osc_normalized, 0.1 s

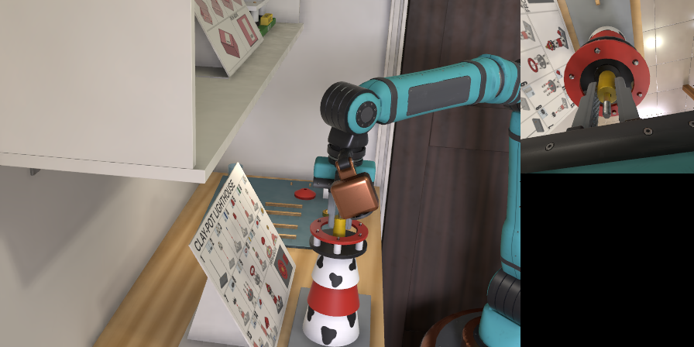R 320 621 1025, 0 1 -100, -91 -42 0, 21. Camera -151 1630 1557, 51 -78 -37, -83 -56 3

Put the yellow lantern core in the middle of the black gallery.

[0.000, 0.000, 0.000, 0.000, 0.000, 0.000, 0.39]
